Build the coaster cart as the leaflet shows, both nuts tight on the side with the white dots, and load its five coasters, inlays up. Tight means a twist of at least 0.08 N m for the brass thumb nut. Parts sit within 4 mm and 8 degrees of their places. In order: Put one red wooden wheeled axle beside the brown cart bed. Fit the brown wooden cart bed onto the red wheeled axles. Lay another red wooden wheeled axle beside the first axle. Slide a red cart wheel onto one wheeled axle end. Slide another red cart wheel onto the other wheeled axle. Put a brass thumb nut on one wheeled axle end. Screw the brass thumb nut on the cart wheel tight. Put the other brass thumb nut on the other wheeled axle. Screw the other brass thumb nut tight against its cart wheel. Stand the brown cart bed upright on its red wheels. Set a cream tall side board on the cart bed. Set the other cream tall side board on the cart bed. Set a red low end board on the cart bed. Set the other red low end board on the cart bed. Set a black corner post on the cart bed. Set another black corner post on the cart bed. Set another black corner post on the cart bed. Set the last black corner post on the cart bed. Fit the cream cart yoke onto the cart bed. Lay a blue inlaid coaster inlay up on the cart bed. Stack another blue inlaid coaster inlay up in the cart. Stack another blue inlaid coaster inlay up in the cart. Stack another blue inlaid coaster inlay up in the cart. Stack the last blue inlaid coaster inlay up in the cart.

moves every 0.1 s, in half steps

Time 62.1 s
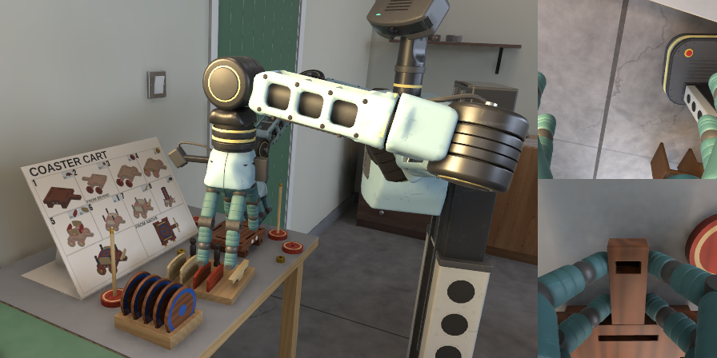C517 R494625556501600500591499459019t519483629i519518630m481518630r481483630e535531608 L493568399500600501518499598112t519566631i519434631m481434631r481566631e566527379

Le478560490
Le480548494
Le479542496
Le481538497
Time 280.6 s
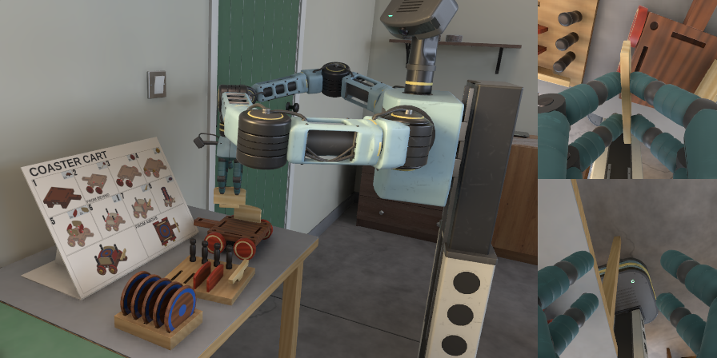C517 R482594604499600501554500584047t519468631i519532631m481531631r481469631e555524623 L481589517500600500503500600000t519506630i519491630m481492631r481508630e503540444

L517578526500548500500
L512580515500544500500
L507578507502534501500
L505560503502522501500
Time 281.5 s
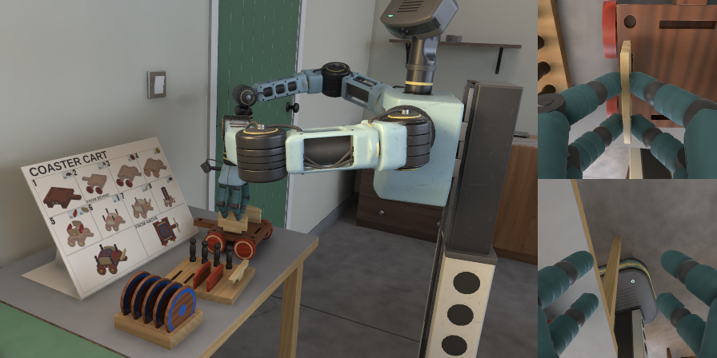C517 R482594604499600501554500584047t519468631i519532631m481531631r481469631e555524623 L483605521500600500530500595000t519506630i519491630m481492631r481508630e502547446

L503512502498504499500
L503516502
L504514501498502499500
L503508499
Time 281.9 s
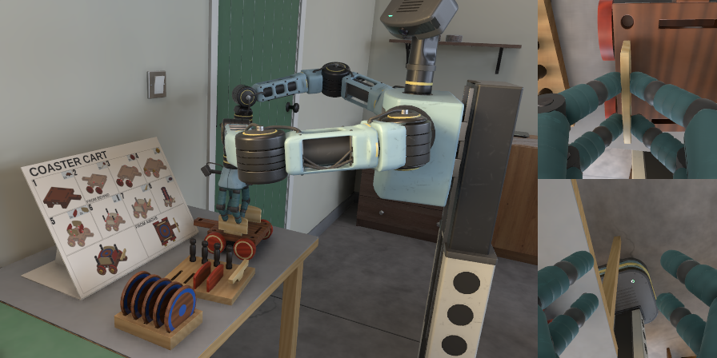C517 R482594604499600501554500584047t519468631i519532631m481531631r481469631e555524623 L483608521500600499532501595000t519506630i519491630m481492631r481508630e502548447

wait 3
Li500538469m500540466
hold
L501498498
hold
hold
L502504497
L502510497t500481489i500531478m500533476r500470480
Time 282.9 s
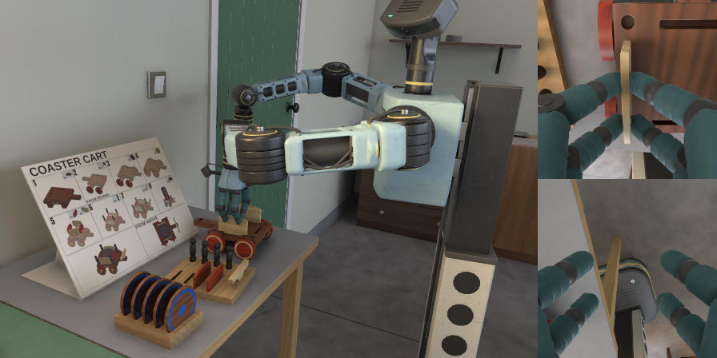C517 R482594604499600501554500584047t519468631i519532631m481531631r481469631e555524623 L483608521501600499532501595000t519506630i519491630m481492631r481508630e502549448

Lt500493497i500512495m500513494r500489495
Lt500501500i500499500m500499500r500501500
Lt500503500i500497500m500497500r500503500
Lt500505500i500495500m500495500r500505500
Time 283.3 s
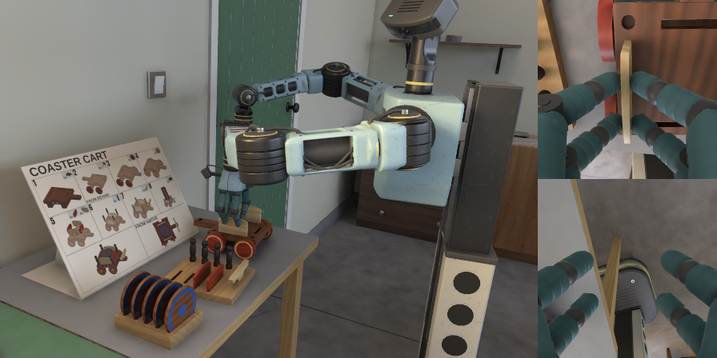C517 R482594604499600501554500584047t519468631i519532631m481531631r481469631e555524623 L483609521500600499532501595005t519509630i519488631m481490632r481510631e502549447

hold
Li500498500m500496500
Lt500502500
Lt500502500r500501500
Li500499500
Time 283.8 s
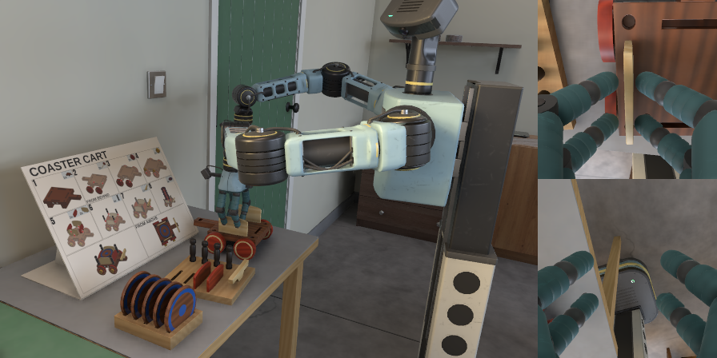C517 R482594604499600501554500584047t519468631i519532631m481531631r481469631e555524623 L483609521501600499532501595011t519513630i519486631m481485631r481514631e502549447

hold
Lt500501501r500501501
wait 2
L503474499
L501452498500498500500
L499446487500490500500
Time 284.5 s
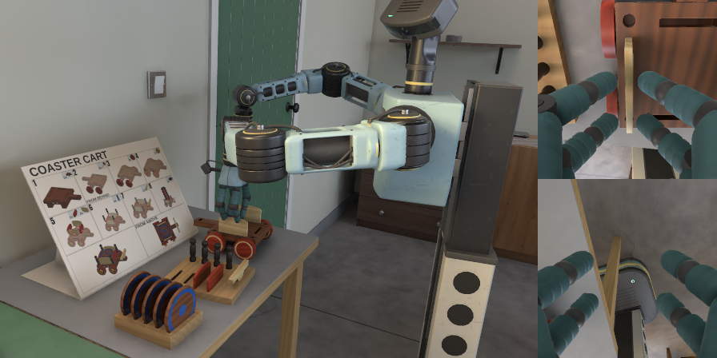C517 R482594604499600501554500584047t519468631i519532631m481531631r481469631e555524623 L483605521500600499531501595014t519515631i519485631m481485631r481515631e502548447

L495458475500478500500
L491476463500468500500
L490488457500460500500
L488496453500456500500
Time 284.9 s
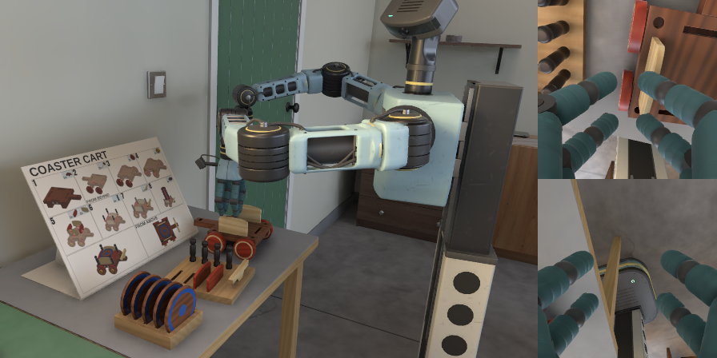C517 R482594604499600501554500584047t519468631i519532631m481531631r481469631e555524623 L482601515501600499512501599014t519515631i519485631m481485631r481515631e503546442

L488500453500454500500
L489504452500452500500
L489506452500452500500
L489508452500454500500
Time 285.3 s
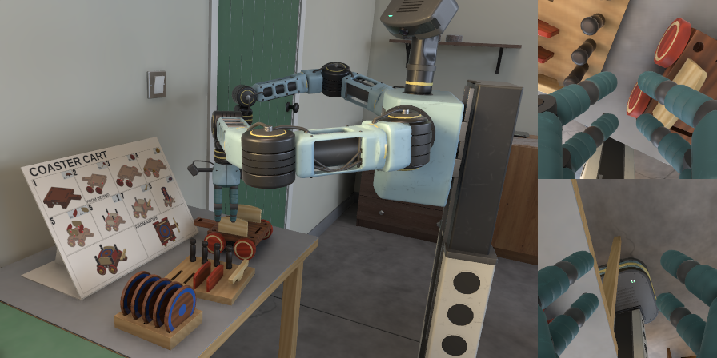C517 R482594604499600501554500584047t519468631i519532631m481531631r481469631e555524623 L479601506501600500484500599014t519515631i519485631m481485631r481515631e506546436

L487508451500454500500
L487508451500454500500
L487508451499454502500
L489510452499454502500
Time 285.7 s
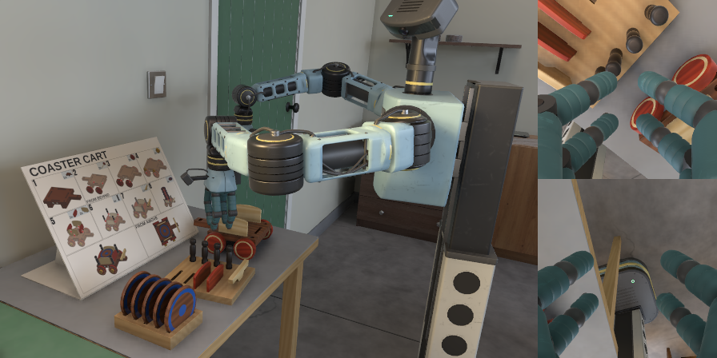C517 R482594604499600501554500584047t519468631i519532631m481531631r481469631e555524623 L477603498500600500457500590014t519515631i519485631m481485631r481515631e509547429

L489510452499454502500
L489512452500452500500
L489512452500452500500
L489512452500454500500
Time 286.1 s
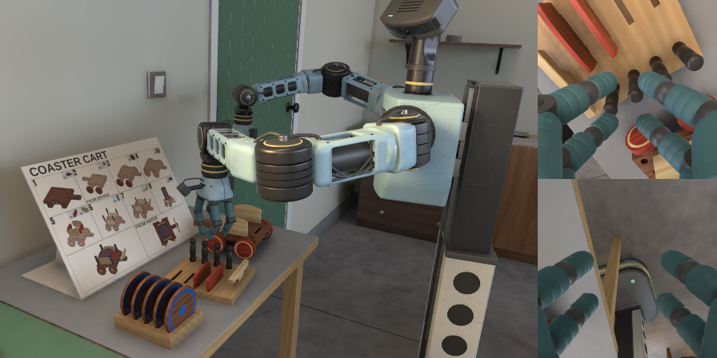C517 R482594604499600501554500584047t519468631i519532631m481531631r481469631e555524623 L475605490500600500433500575014t519515631i519485631m481485631r481515631e512547423

L488514453500454500500e516496477
L489514455500454500500
L489514455499452502500
L490516457497454501500
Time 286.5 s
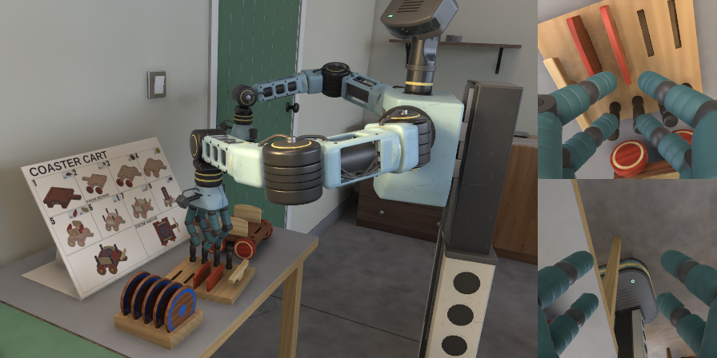C517 R482594604499600501554500584047t519468631i519532631m481531631r481469631e555524623 L472608482500600500415500553014t519515631i519485631m481485631r481515631e515547419

L491518460497454501500
L492522466500458500500
L493524471500464500500
L498518482500478500500
